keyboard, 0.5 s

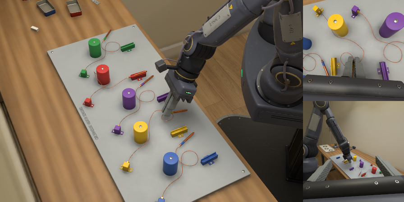R 167 669 1244, -27 7 -96, -95 -19 25, 110. L 58 954 808, -36 89 -27, -27 17 95, 5. Camera 993, 1 75 66, 100 -1 0

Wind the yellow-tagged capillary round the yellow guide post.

L> a39 r26 w16 k10 e14 l13 x5
